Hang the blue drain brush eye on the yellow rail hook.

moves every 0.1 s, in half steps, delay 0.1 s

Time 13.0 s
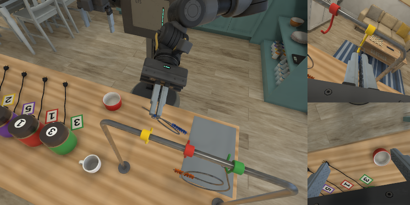C553 R443594416500600500594500465110e404527465 L499582302479528406404478515004e572552390

hold
hold
hold
hold
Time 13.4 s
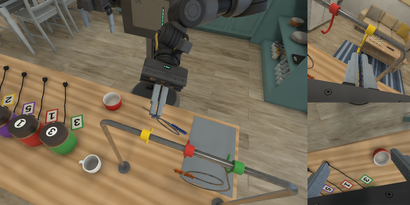C553 R443594416500600500594500465110e404527465 L499582302479528406404478515004e572552390

L499500498
L498502497
L497506495
L498506492
L498506492
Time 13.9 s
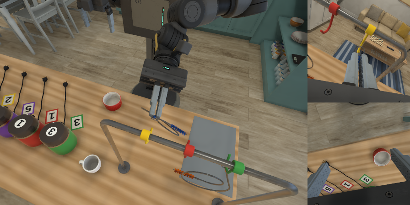C553 R443594416500600500594500465110e404527465 L499583301479528406404478515004e571553389

L498506492
L497508495
L497508495
L498508492
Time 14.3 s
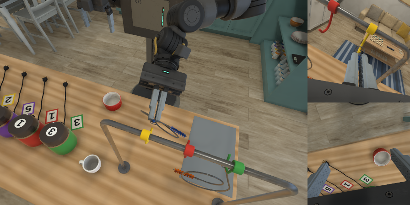C553 R443594416500600500594500465110e404527465 L498584299479528406404478515004e571554389

L498506492498498501500
L496506493
L497506495497500502500
L497506495492500502500
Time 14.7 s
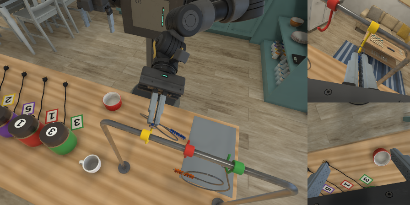C553 R443594416500600500594500465110e404527465 L498586297480527406404478515004e570555388

L499506494489500504500
L499506494489500504500
L499506494487500505500
L497506495487500505500
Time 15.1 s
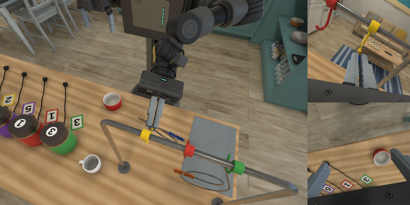C553 R443594416500600500594500465110e404527465 L497587296479519404404476516004e570558387

L497506495485500506500
L497504495484500505500
L499504494484500505500
L499504494482500506500
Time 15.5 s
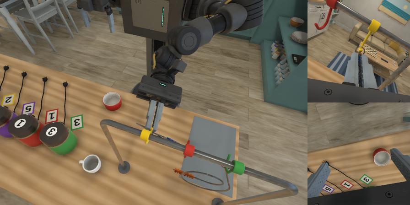C553 R443594416500600500594500465110e404527465 L497588295479507403405474519004e571561385

L497504495483500507500
L497504495485500506500
L497504495484500505500e496516493
L499504494484500505500
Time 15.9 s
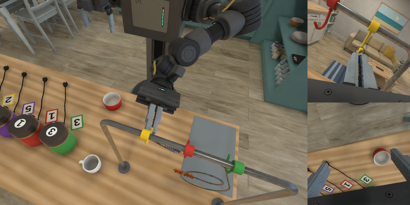C553 R443594416500600500594500465110e404527465 L496589294479497402406472521004e570564384

L499504494485500506500e494516494
L499502494487500505500
L497502495490500503500e494516494
L497500495494500501500
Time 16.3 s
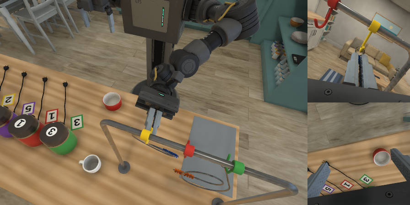C553 R443594416500600500594500465110e404527465 L496590292479487403407471524004e568567383

hold
hold
hold
hold
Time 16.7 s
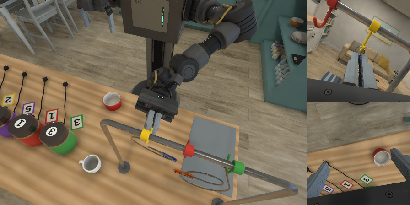C553 R443594416500600500594500465110e404527465 L496590292479485403407471524004e568568383

hold
hold
L500500500500500500518
hold
hold
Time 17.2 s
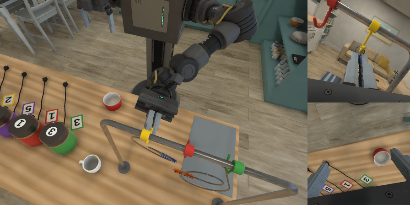C553 R443594416500600500594500465110e404527465 L496590292479485403407471524004e568568383

hold
hold
hold
hold
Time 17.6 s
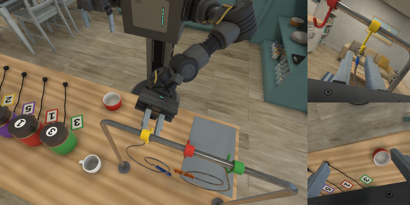C553 R443594416500600500594500465110e404527465 L496590292479485403407471524022e568568383

L500500507e509506499
L503502517e518510499
L507506531e526506501
L512506544e530500503
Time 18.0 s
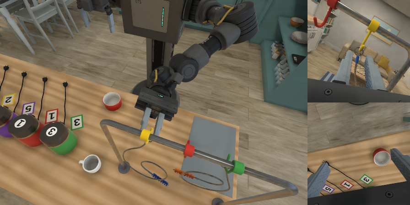C553 R443594416500600500594500465110e404527465 L496590294479485403407471524022e571569382

L512508560
L514508571498500501540
L514510575500500500540
L516510574500500500540
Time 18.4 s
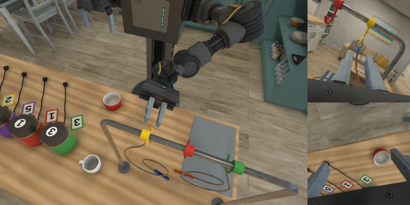C553 R443594416500600500594500465110e404527465 L499592307479485403407471524022e577566384

L515512570500500500538
L514510564
L509506548
L505504532
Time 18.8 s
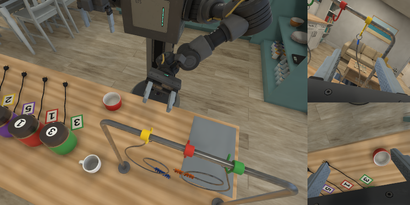C553 R443594416500600500594500465110e404527465 L502595320479485403407471525062e578561386

L504502514
hold
hold
hold
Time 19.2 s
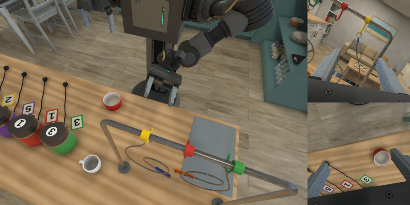C553 R443594416500600500594500465110e404527465 L503595323479485403407471524066e577560387

hold
hold
hold
hold
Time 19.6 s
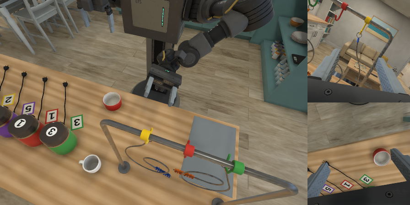C553 R443594416500600500594500465110e404527465 L503595323479485403407471524066e577560387

hold
hold
hold
hold
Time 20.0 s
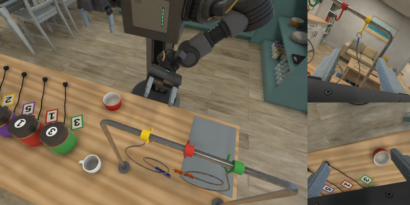C553 R443594416500600500594500465110e404527465 L503595323479485403407471524066e577560387

done
